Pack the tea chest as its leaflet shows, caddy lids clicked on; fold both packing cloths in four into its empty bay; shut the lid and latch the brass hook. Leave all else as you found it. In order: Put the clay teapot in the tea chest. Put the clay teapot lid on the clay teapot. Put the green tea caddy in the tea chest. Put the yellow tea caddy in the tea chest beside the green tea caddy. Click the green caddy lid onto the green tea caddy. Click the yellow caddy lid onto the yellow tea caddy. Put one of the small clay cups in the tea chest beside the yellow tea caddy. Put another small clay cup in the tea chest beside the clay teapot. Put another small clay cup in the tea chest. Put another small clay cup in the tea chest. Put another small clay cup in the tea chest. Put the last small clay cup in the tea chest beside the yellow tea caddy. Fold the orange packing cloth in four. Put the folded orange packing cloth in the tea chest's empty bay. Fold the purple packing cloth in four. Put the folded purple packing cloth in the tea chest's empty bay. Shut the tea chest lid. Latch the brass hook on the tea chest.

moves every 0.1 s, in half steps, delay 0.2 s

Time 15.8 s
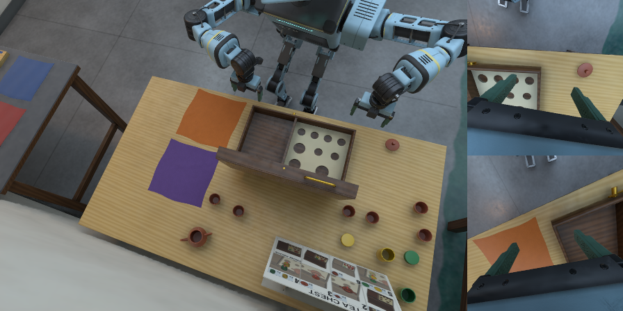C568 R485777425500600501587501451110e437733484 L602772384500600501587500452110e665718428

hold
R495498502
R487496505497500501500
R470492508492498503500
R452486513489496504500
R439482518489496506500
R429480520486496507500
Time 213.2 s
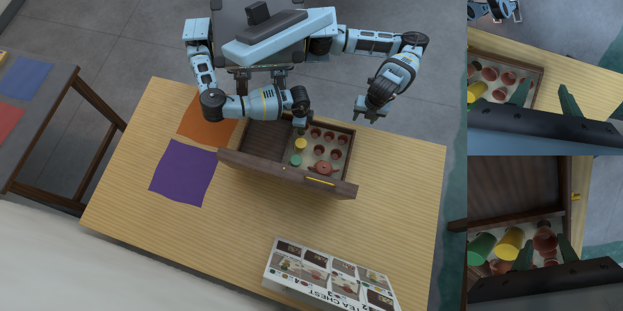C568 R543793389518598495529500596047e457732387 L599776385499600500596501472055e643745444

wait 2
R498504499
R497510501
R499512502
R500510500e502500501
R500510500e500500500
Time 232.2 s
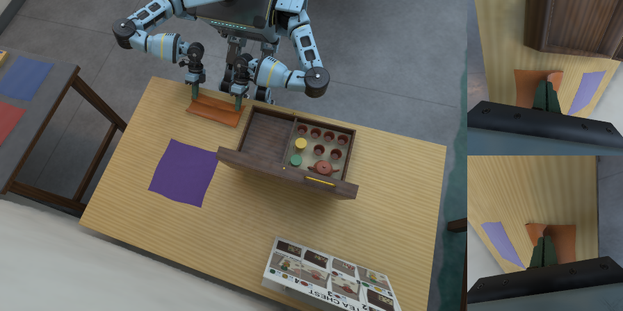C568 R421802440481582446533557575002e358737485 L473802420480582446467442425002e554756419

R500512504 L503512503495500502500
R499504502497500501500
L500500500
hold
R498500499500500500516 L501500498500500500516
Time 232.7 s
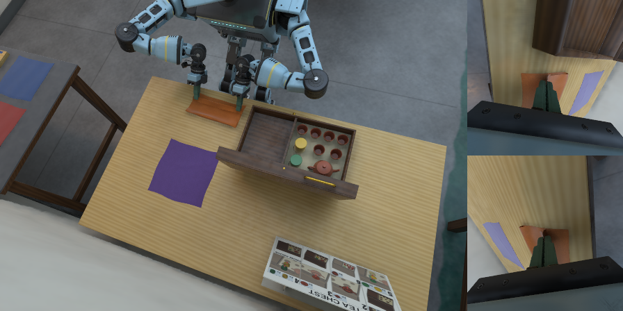C568 R422805442480579442532561572002e359741484 L473805421479579442468439428002e554759420

hold
L500500500
hold
R502498501 L499500502
R503496503 L500496504
R505492509e501488498 L502490510
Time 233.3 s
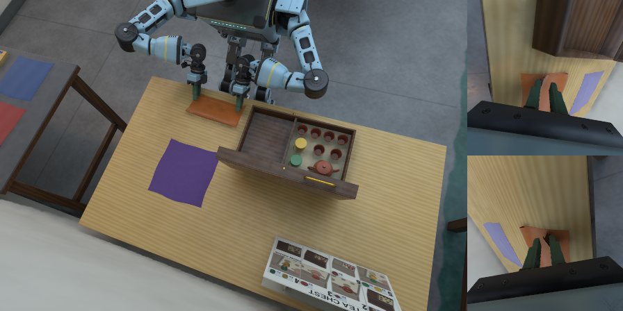C568 R421805441480579442532561572018e359741484 L473805421479579442469439428018e554759420

R506486516 L506484516
R508480521502500501503 L508480521500500500503
R507476523 L508478521501500498500
R507472523503500499504 L508474521503500497505
R507462519511500496500 L507462519511500496500
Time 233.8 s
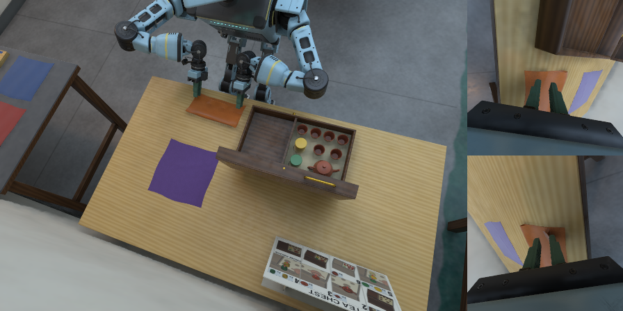C568 R423802445480579442532561572019e360738483 L474802424479579442469439428018e554758420

R506450516518500495503 L507450519516500494508e497460497
R504442515520500494500 L506444516519500491500e500444496
R504442515520500494500 L504444515521500492500e501432498
R506456511518500495500 L503456512519500493500e500448500
R504470506513500495500 L503468508513500495500e502472501
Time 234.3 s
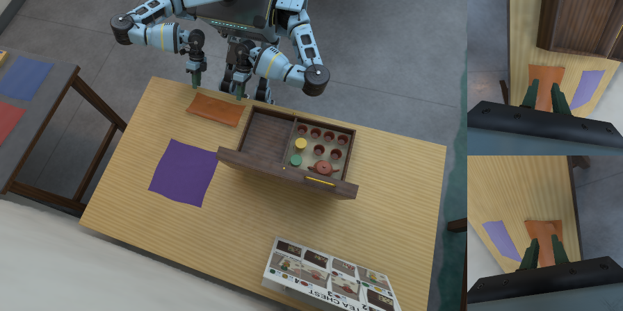C568 R424790450483586451534552579026e358730486 L476790429483586451466448421026e553749419

R501484503508500497500 L501482503e502486501
L500496500
R500500500
hold
hold
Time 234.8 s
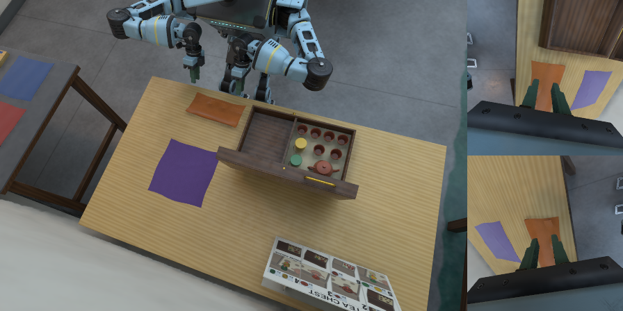C568 R425783452486591461535542584026e358726489 L477783431486591460464458417026e553741419

hold
R498506495505500498500 L498506495505500498500
R497512488511500496500 L495512487512500497500
R495520478518500495500 L491520476519500493500
R494528471524500491497 L487526470524502491497
R493530468527500490500 L486528467528502491500
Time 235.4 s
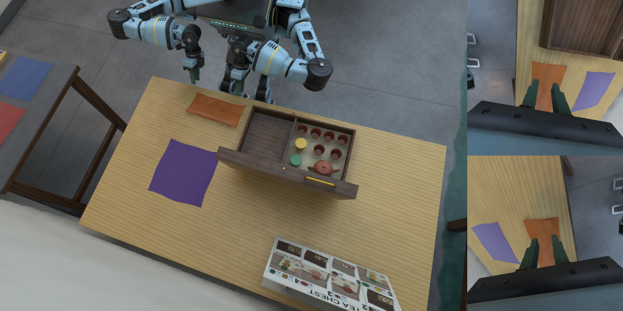C568 R425784450487592464536538585026e357727489 L476784430487592464464462415026e553742419

R491528467527500490497 L486528467528500491496
R493528468527500490500e508520488 L486528467528500491500
R493528468527500490500e508518486 L486530469527500490500
R495530473524500491500 L488530473521500492500
R496532480516500494500 L491532481516500494500
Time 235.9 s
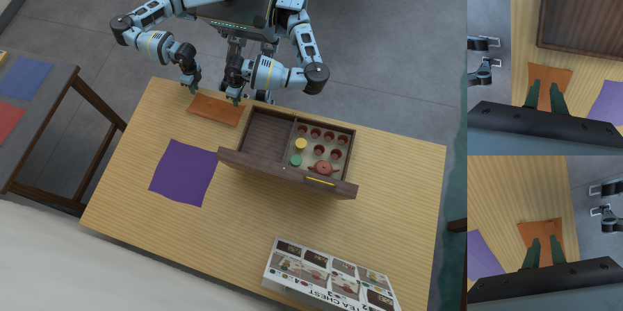C568 R422792442495599488538513591020e358734486 L473792421496599489461488409021e551747418

R498534490508500497500 L496532489510500498500
R499532497 L499532497
R500526500 L501526498500500500500
R498518499 L500518500
R500510500 L500510500
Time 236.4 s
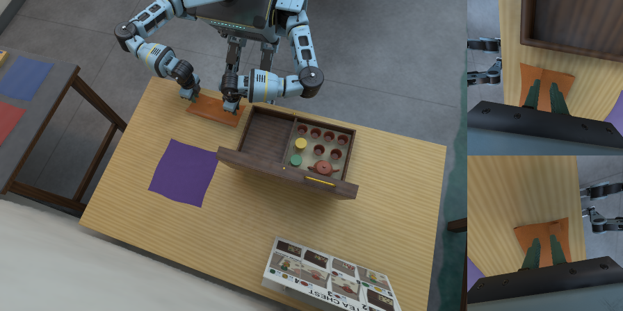C568 R421801437501600502538498592020e360740483 L471801417500600502461502408021e547752418

hold
L500500500
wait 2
R500502500 L500502500
R500506500 L500504500
R499510502 L500510500
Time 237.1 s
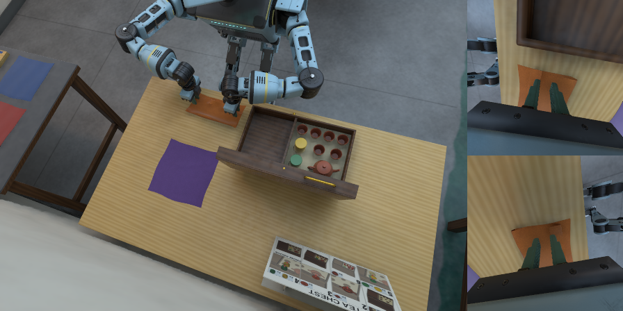C568 R421803437500600501538499592020e360741483 L471803417500600502461502408021e547754418

R499514502 L501514498
R499514502 L501516498
R499514502 L501514498
R499512502 L502510501
R500508500 L502506501
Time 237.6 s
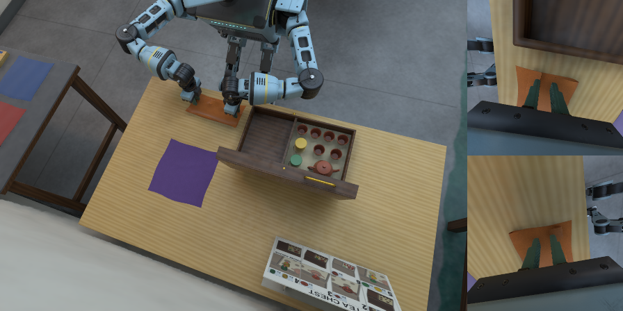C568 R421806438500600501538499592020e360743483 L471806417500600502461502408021e547755418

R500504500 L500504500
hold
hold
R500500500501500498500
hold
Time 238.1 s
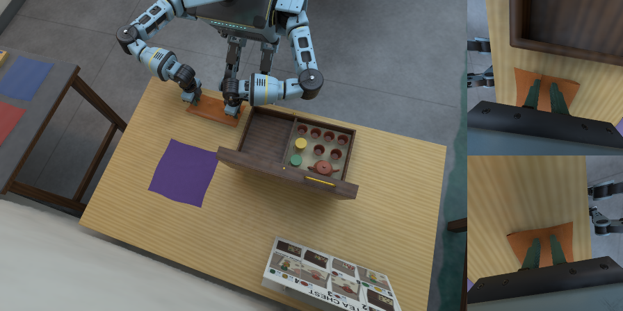C568 R421808438500600501538499592020e360744483 L471808416501600502461502408021e548756418

hold
hold
L500502500
R500502500 L500504500
R500504500 L500506500
R500506500 L500504500
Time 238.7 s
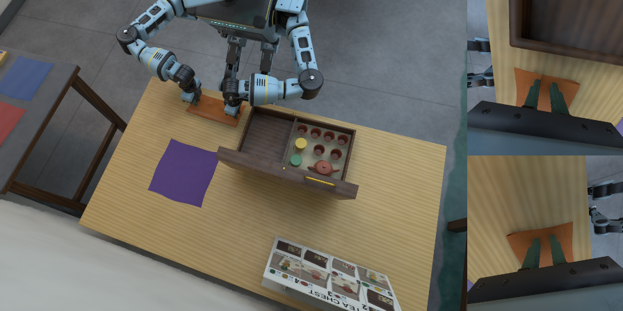C568 R421808438501600502538498592020e360744483 L471808417500600502461502408021e548756418

R500506500500500500497 L500504500
R500506500500500500509 L500506500
L500506500500498500497
L500506500
L501506498500500500500
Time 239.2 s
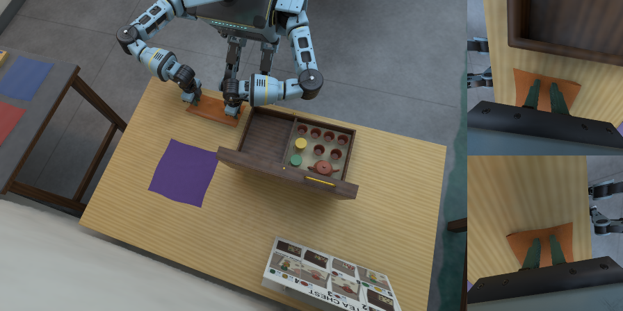C568 R421809438501600502538498592019e360745483 L471809417500600502461502408021e548757418

hold
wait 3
R499506502500500500506 L500506500500500500507
R500504504 L501506503
R502504505502500501510 L502504505500500500506
R502504505 L504504506
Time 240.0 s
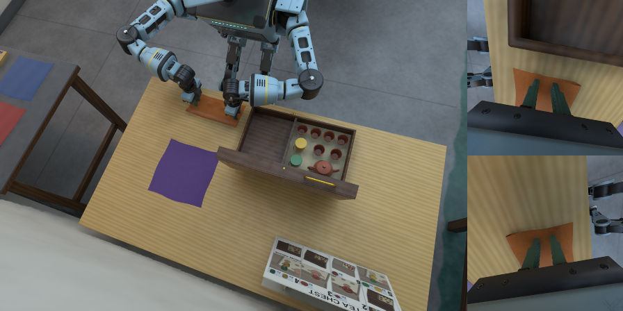C568 R421809438501600501539498592025e360745483 L471809417500600502461502408025e548757418

R503504508500500500506 L504504506500500500505
R503504508 L503504508
R501504507500500500505 L503504508500500500506
R501504507 L504504506
R501504507500500500506 L502504505500500500506
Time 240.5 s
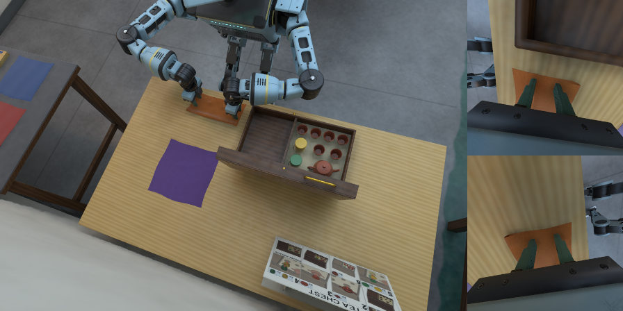C568 R422809440501600501538498592040e359744483 L472809418500600502461502408041e548757418

R501504507 L502504505
R503504508500500500506 L504504506500500500505
R503504508 L504504506
R501504507503500499505 L504504506500500500506
R501504507 L504504506
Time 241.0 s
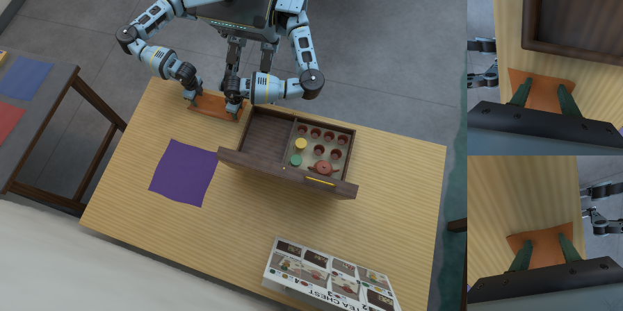C568 R423809441501600501538499592052e359744483 L472809420500600501461501408051e549757419

R501504507500500500506 L504504506501500498506
R503504508 L503504508
R502504505500500500505 L501504507500500500505
R502504505 L502504505
R502504505 L503504503
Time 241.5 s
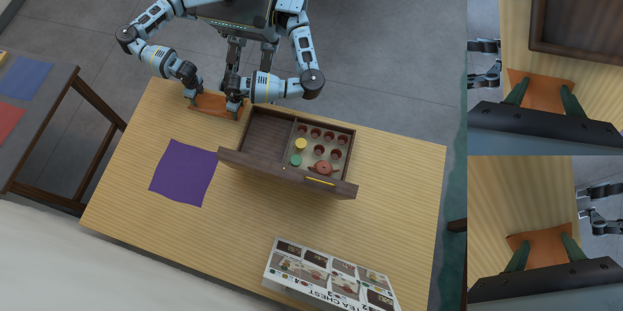C568 R423809443501600501538499592067e359745484 L473809422501600502461502408068e549757419

hold
hold
hold
R500504504 L503504503
R501504507 L503506508
R504504511 L504506511
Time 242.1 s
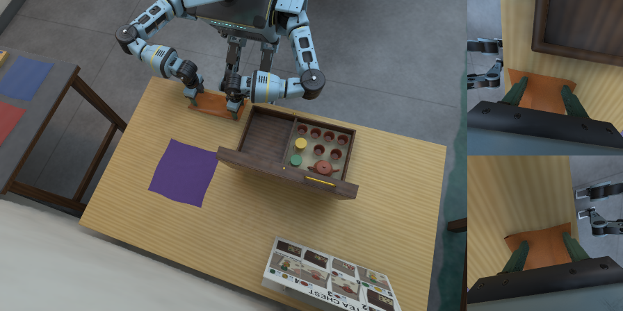C568 R423809444501600501538499592068e359745484 L473809422500600501461501408068e550757419

R505504513 L506504511
R504504515 L507506514
R504504515 L506506516
R506504516 L506504516
R505504518503502499500 L508504517
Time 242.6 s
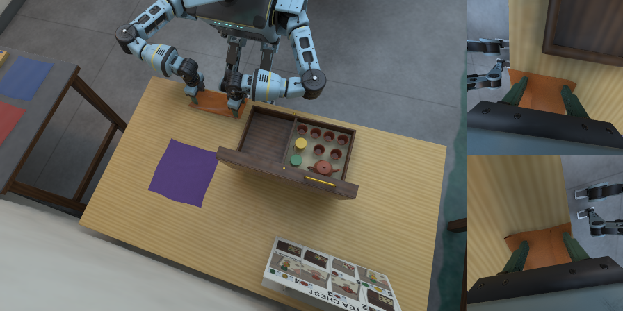C568 R424809446501600501538499592068e358745484 L474809425500600501461501408068e551758419

R505504518504500500500 L507504519503498499500
R507504519505500498500 L507504519505500498500
R508504521505500498500 L509504519
R506504520505500498500 L509504519505500498500
R506504520508500497500 L508504521
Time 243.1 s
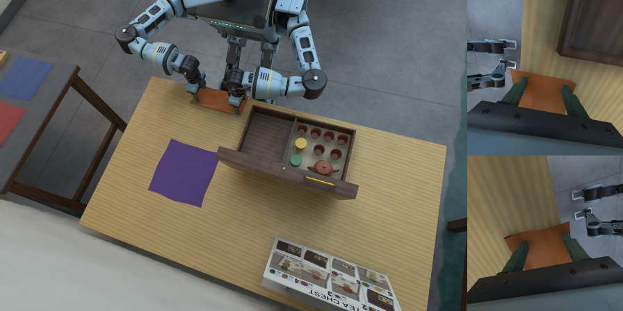C568 R426808451501600502539497592068e358745485 L476809429501600503461503408068e551758419

R506502520 L508504521505500498500
R508504521507500499500 L508502521506500496500
R508504521507500499500 L508504521506500496500
R506504520506500496500 L509504519507500499500
R506504520506500496500 L509504519507500499500
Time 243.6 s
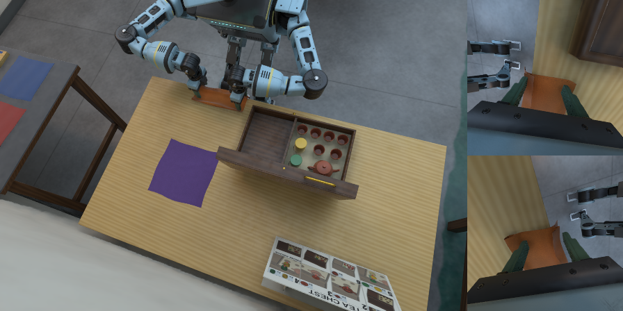C568 R428808455502600506538494592068e358745485 L477809435502600506461506408068e552759419

R507504519508500497500 L507504519506500496500
R505504518 L507504519506500496500
R505504518505500498500 L507504519507500499500
R506504516505500498500 L508504517505500498500
R505504513 L507504514
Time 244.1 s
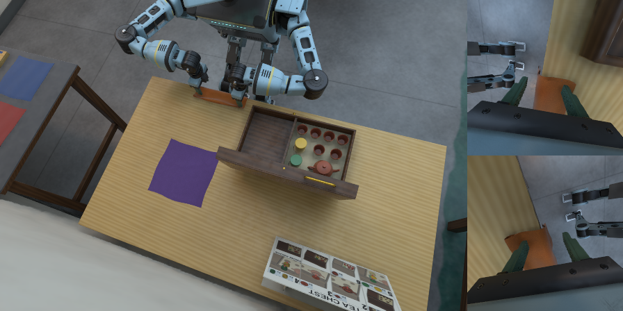C568 R429808459504600509538490592068e357746485 L479808439503600509461510408068e553759420

R503504512 L505504513
R502504510
L502504505
hold
R501504503
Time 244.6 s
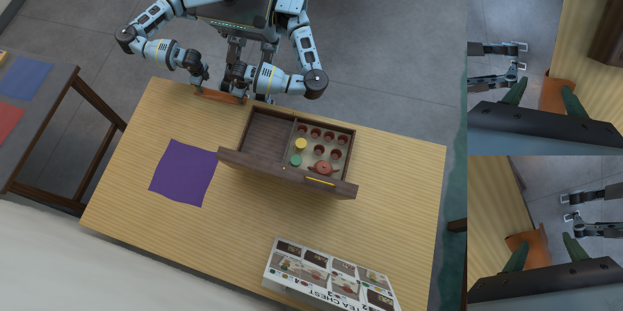C568 R430807462504599510538489592068e357746485 L480808442504599510461511408068e553759420

hold
hold
hold
hold
hold
